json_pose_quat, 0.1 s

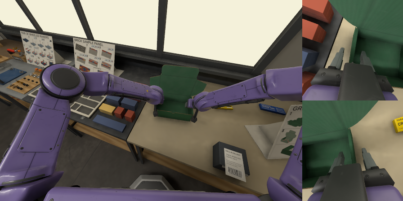R 557 -246 869, 53 -8 -84, -14 -99 0, 57. L 591 -19 869, 53 -8 -85, -15 -99 0, 52. Base. Head 2 50. Camera 127 2 1424, 65 2 -76, 3 -100 0
{"right": {"position": [0.557, -0.246, 0.869], "rotation": [0.020, 0.958, -0.069, 0.278], "gripper": 0.057}, "left": {"position": [0.591, -0.019, 0.869], "rotation": [0.021, 0.958, -0.074, 0.277], "gripper": 0.052}, "base": [0.000, 0.000, 0.000], "head": [0.030, 0.868]}

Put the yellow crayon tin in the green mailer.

{"right": {"position": [0.557, -0.255, 0.909], "rotation": [0.021, 0.963, -0.032, 0.268]}, "left": {"position": [0.588, -0.013, 0.912], "rotation": [0.021, 0.956, -0.114, 0.268]}, "head": [0.029, 0.867]}
